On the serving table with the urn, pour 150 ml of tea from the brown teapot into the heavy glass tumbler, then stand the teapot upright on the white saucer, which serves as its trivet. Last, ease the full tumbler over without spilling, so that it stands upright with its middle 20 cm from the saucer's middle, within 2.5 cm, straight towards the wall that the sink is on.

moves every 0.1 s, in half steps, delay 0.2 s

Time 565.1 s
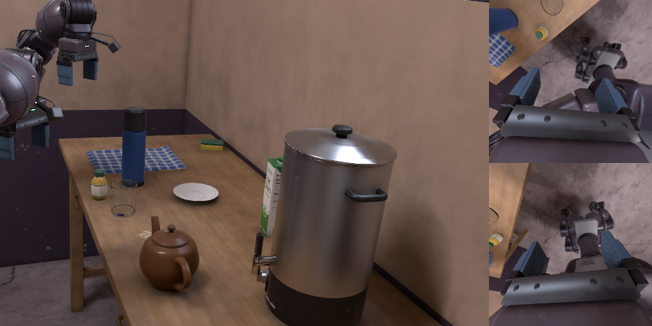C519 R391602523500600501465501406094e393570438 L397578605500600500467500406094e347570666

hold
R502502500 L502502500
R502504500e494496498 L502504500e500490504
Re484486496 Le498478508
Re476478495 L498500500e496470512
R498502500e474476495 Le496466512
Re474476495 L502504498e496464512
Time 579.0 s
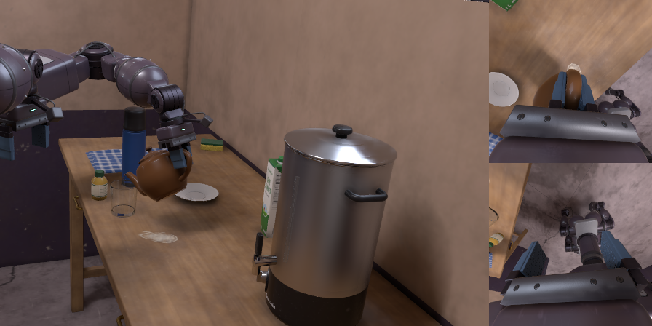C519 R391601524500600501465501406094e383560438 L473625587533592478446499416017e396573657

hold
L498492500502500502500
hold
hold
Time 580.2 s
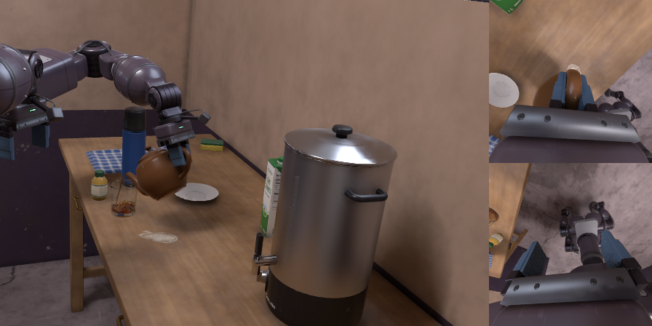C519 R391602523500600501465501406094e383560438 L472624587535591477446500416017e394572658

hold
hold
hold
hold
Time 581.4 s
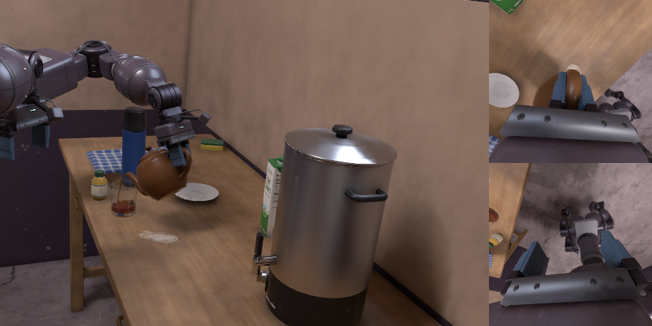C519 R391602523500600501465501406094e383560438 L473624587535591477446500416017e394572658

hold
hold
hold
hold
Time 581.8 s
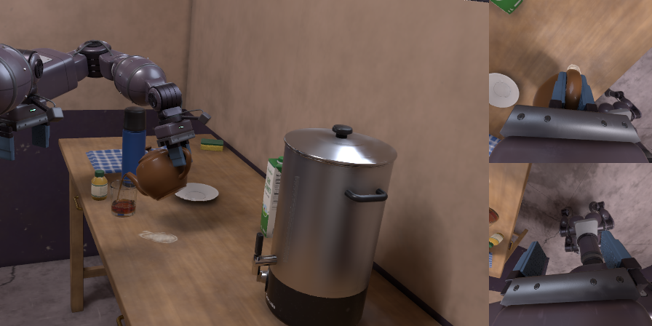C519 R391602523500600501465501406094e383560438 L473624587535591477446500416017e394572658

hold
hold
hold
hold
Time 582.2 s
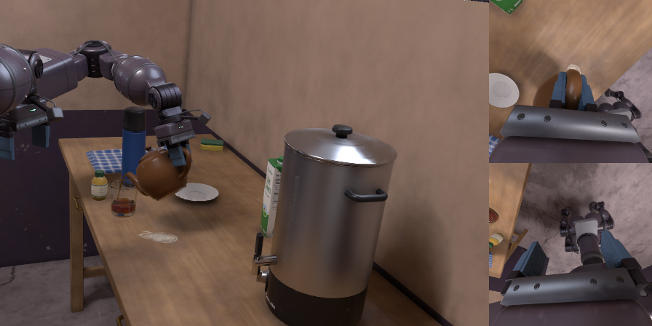C519 R391602523500600501465501406094e383560438 L473624587535591477446500416017e394572658

hold
hold
hold
hold
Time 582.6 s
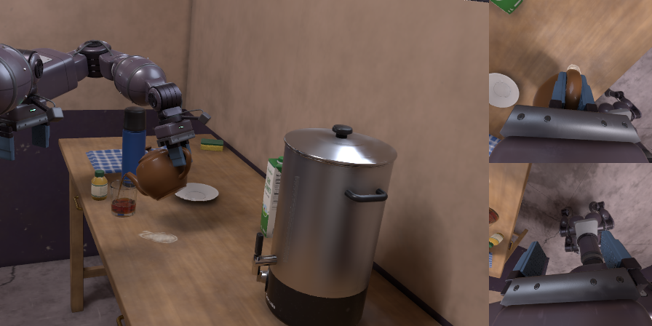C519 R391602523500600501465501406094e383560438 L473624587535591477446500416017e394572658

hold
hold
hold
hold
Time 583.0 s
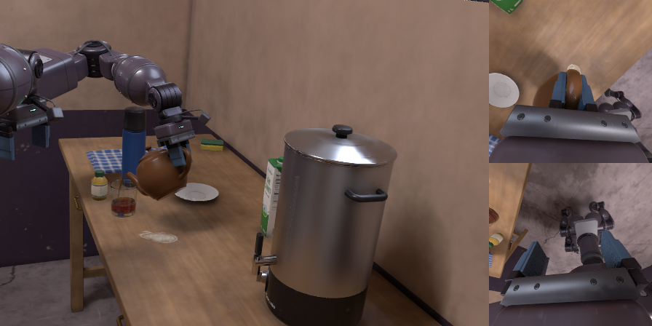C519 R391602523500600501465501406094e383560438 L473624587535591477446500416017e394572658

hold
hold
hold
hold
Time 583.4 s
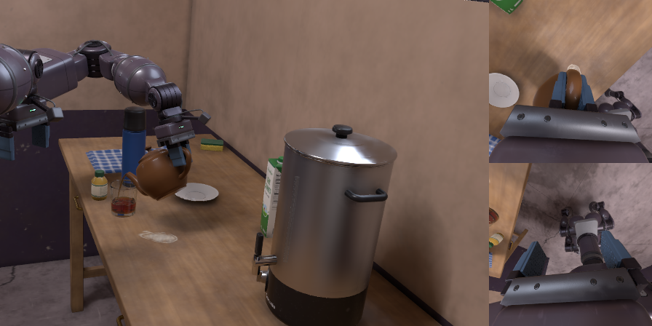C519 R391602523500600501465501406094e383560438 L473624587535591477446500416017e394572658

hold
hold
hold
hold
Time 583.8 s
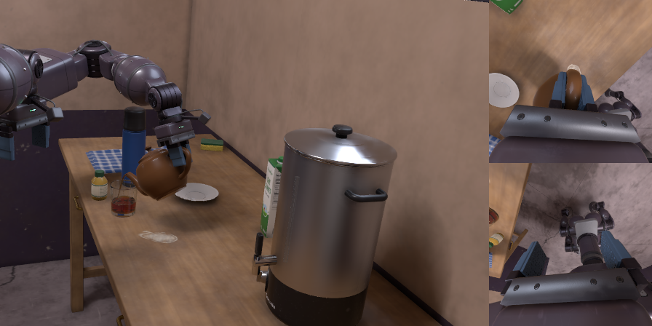C519 R391602523500600501465501406094e383560438 L473624587535591477446500416017e394572658

hold
hold
hold
hold
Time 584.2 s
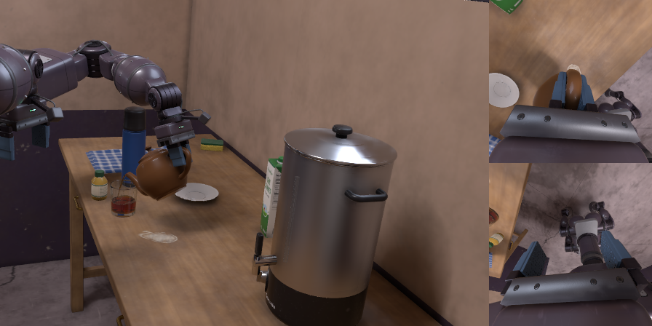C519 R391602523500600501465501406094e383560438 L473624587535591477446500416017e394572658

hold
hold
hold
hold
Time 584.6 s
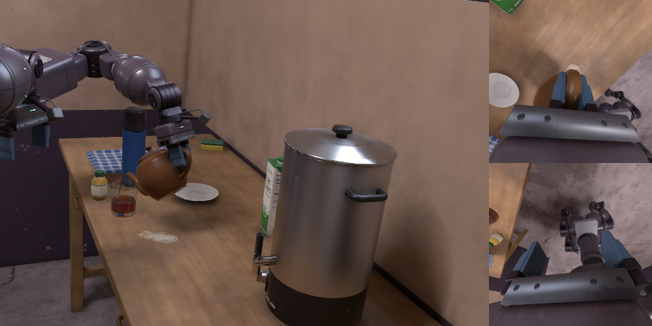C519 R391602523500600501465501406094e383560438 L473624587535591477446500416017e394572658

hold
hold
hold
hold
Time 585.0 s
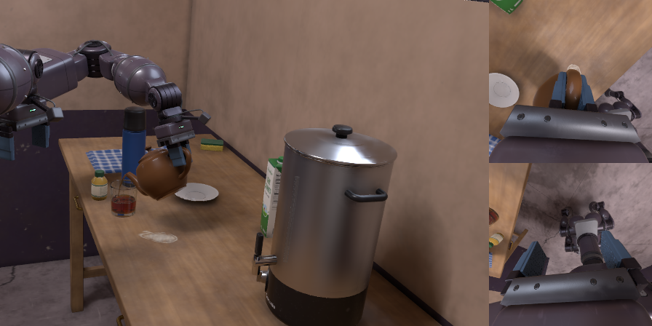C519 R391602523500600501465501406094e383560438 L473624587535591477446500416017e394572658

hold
hold
hold
hold
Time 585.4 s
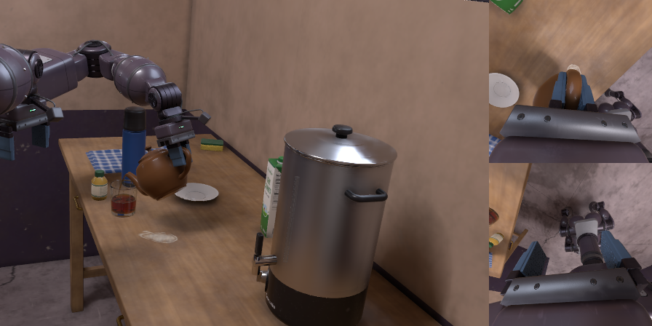C519 R391602523500600501465501406094e383560438 L473624587535591477446500416017e394572658

hold
hold
hold
hold
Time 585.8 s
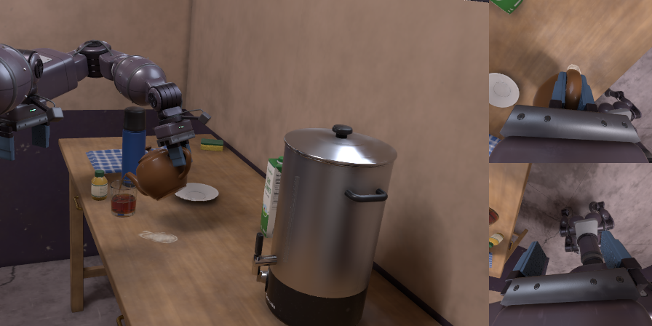C519 R391602523500600501465501406094e383560438 L473624587535591477446500416017e394572658

hold
hold
hold
hold
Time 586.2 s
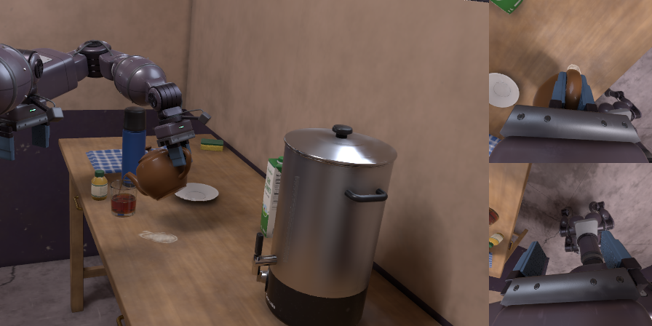C519 R391602523500600501465501406094e383560438 L473624587535591477446500416017e394572658

hold
hold
hold
hold
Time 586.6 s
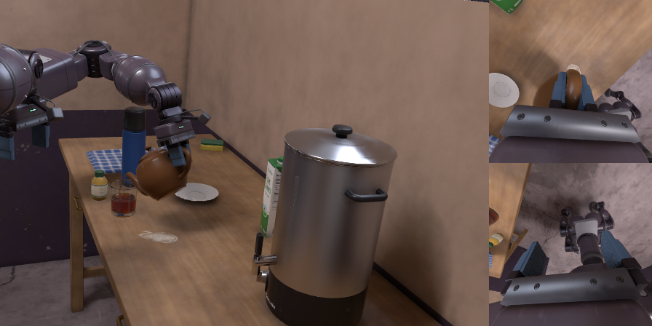C519 R391602523500600501465501406094e383560438 L473624587535591477446500416017e394572658

hold
hold
hold
hold
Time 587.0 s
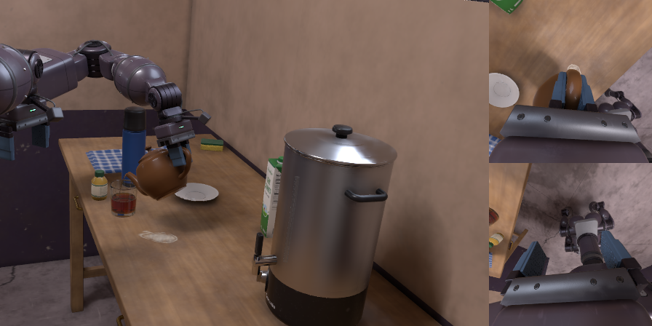C519 R391602523500600501465501406094e383560438 L473624587535591477446500416017e394572658

hold
hold
hold
hold
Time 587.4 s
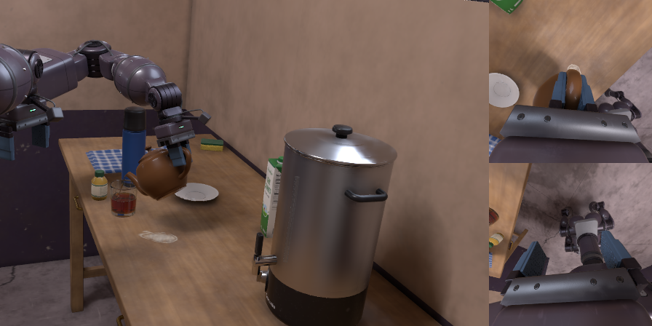C519 R391602523500600501465501406094e383560438 L473624587535591477446500416017e394572658

hold
hold
hold
hold
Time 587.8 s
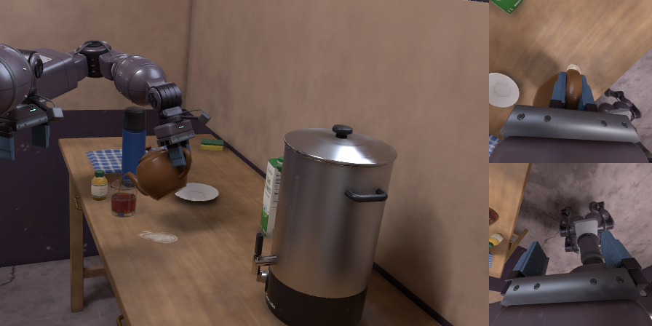C519 R391602523500600501465501406094e383560438 L473624587535591477446500416017e394572658

hold
hold
hold
hold
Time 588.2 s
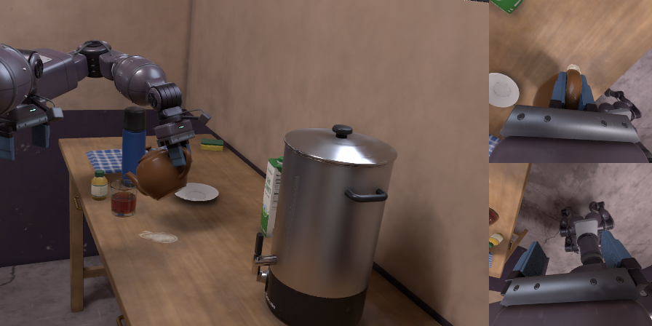C519 R391602523500600501465501406094e383560438 L473624587535591477446500416017e394572658

hold
hold
hold
hold
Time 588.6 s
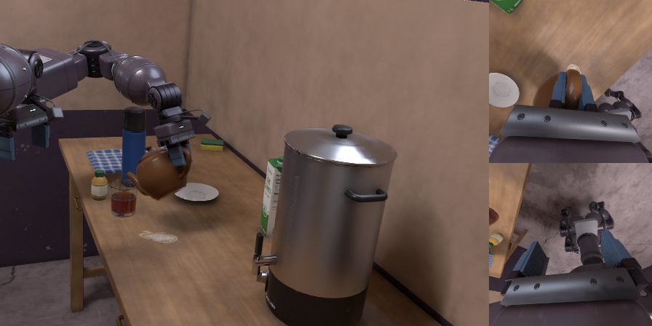C519 R391602523500600501465501406094e383560438 L473624587535591477446500416017e394572658

hold
hold
hold
hold
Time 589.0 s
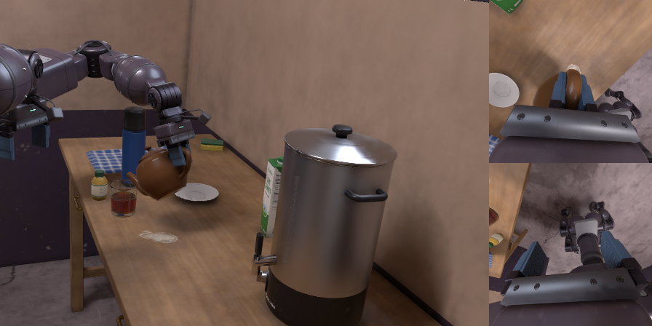C519 R391602523500600501465501406094e383560438 L473624587535591477446500416017e394572658

hold
hold
hold
L498494502502500502500
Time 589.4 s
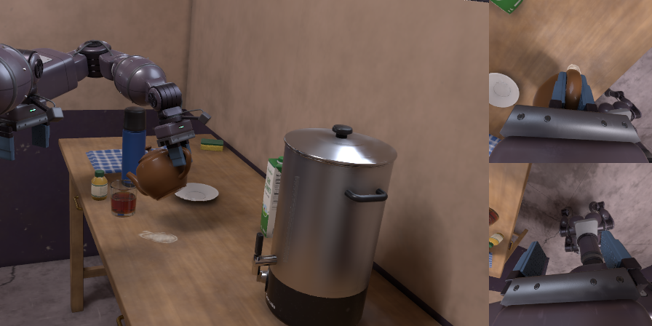C519 R391602523500600501465501406094e383560438 L473624587535591477446500416017e394572658

L496492502500500500500
L494488504500500500500
L492486504500500498500
L492486504498500498500
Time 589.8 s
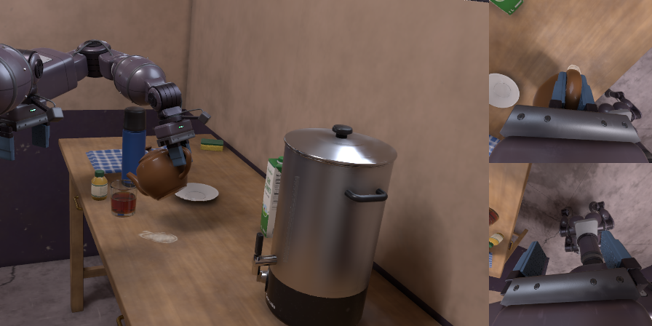C519 R391602523500600501465501406094e383560438 L472623587536590476446500416017e393571658

L494490502
hold
hold
hold
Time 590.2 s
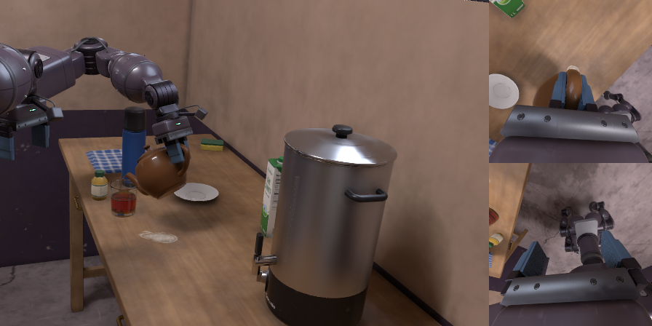C519 R391601524500600501465501406094e383560438 L471622588538589475446499416017e391570659

hold
hold
hold
hold
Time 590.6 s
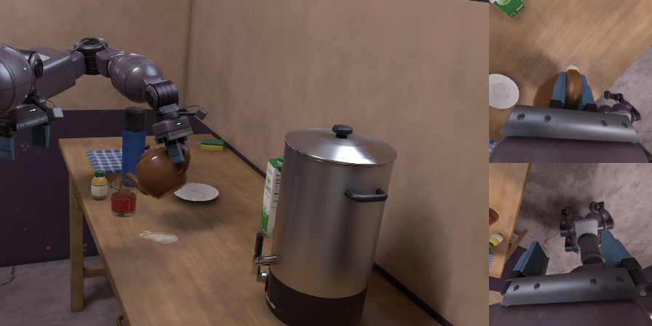C519 R391601523500600501465501406094e383560438 L471622588538589475446499416017e391570659

hold
hold
L500498500504500504500
L502504498506500508500
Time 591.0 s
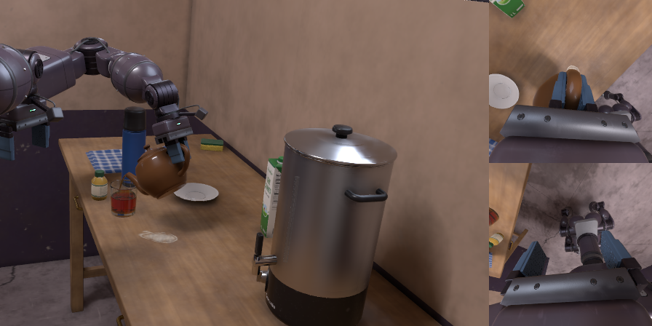C519 R391602523500600501465501406094e383560438 L472622588538589475446499416017e391570659

L506514494510500514500
L510522492512500518500
L512528490514500520500
L512532492515500522500
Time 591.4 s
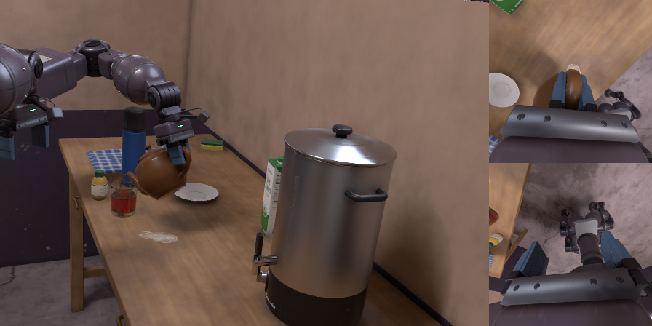C519 R391602523500600501465501406094e383560438 L473625587532592479446500416017e397574656

L510532492517500524500
L508528492517500524500
L506524494515500522500e533514471
L504518498512500520500
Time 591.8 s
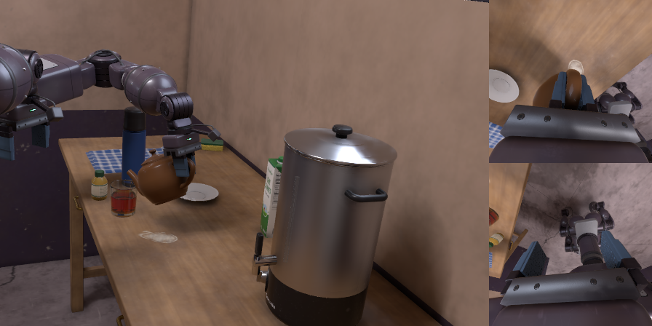C519 R391602524500600501465501406094e383560438 L476633585517598489446500416017e406580650

L502510498510500514500
L500506498508500510500
hold
hold
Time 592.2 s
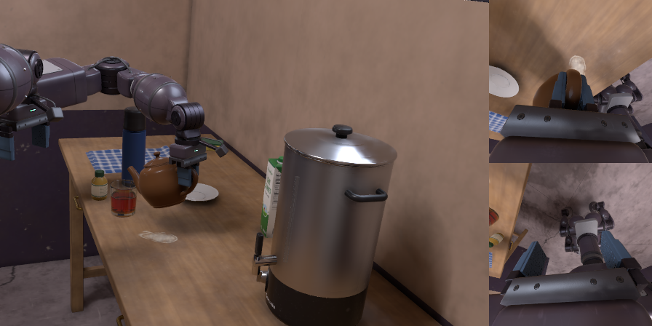C519 R391601523500600501465501406094e383560438 L477637584507600495446500416017e411582645

L498494502
hold
hold
hold
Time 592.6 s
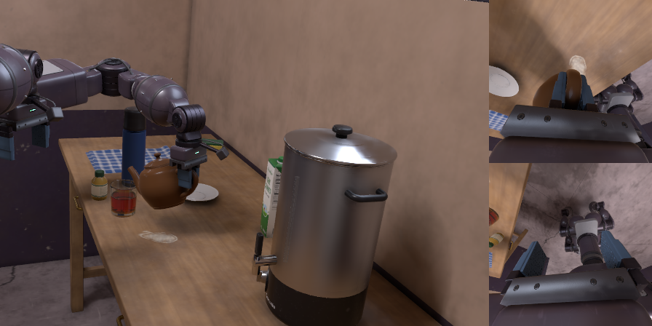C519 R391601523500600501465501406094e383560438 L477638584506600496446500416017e411582645

L500496510504498506500
L503500522506500508500
L511504540506500508500
L517508558508500510500
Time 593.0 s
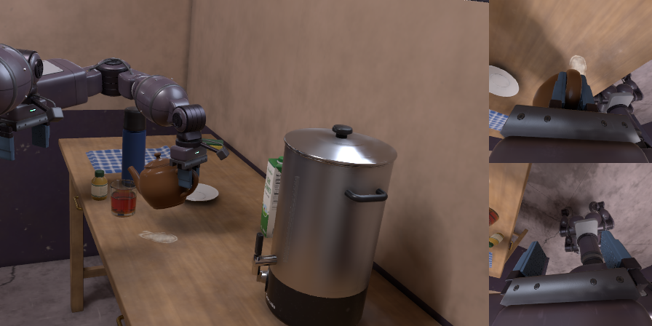C519 R391602523500600501465501406094e383560438 L477638586505600496446500416017e411582645

L522512581510500514500
L528516595512498516500
L530520601512498516500
L530520603512500516500
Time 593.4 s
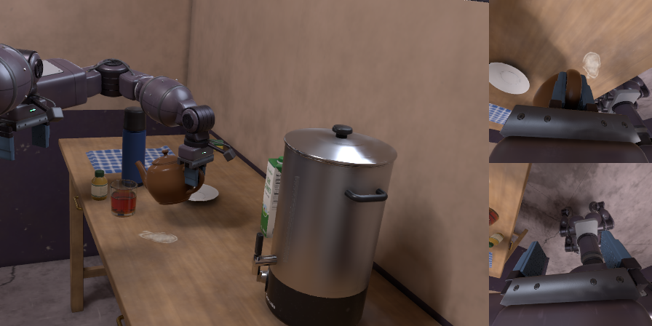C519 R391601523500600501465501406094e383560438 L482641600498600501445500416017e410584646

L530520605512498516500e508512488
L530520605512498516500e514514480
L530520601512500516500e521522472
L528522597512500516500e527530465
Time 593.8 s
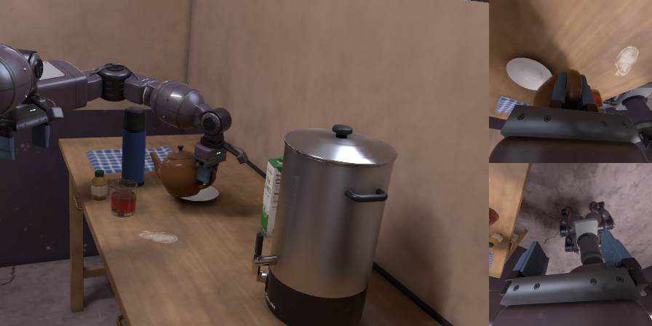C519 R391602524500600501465501406094e383560438 L488647623489599507446500416017e412587645

L524522583512498514500e527532461
L519522562510498512500e525530459
L511518538508498510500e519522466
Re494496500 L504510520e511514476
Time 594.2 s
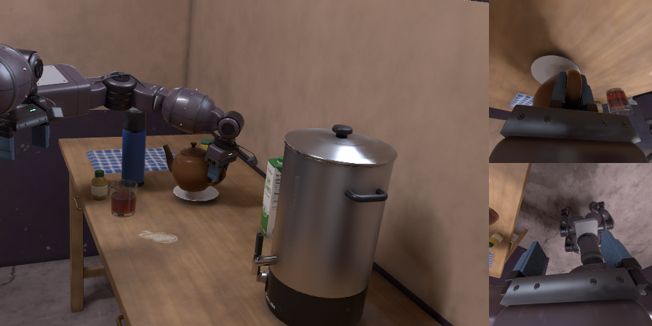C519 R391602524500600501465501406094e383561438 L494653643481597512446500416017e418594638

L500502506e504508484
L498496500e500502488
Le502502490
hold
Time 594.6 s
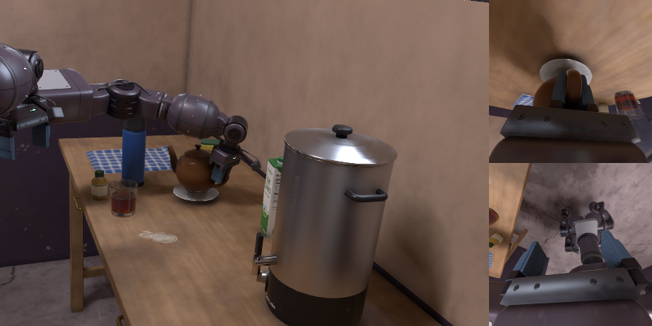C519 R391601524500600501465501406094e383560438 L495656647479597513446500416017e419596636

hold
hold
L498490500
L500492500
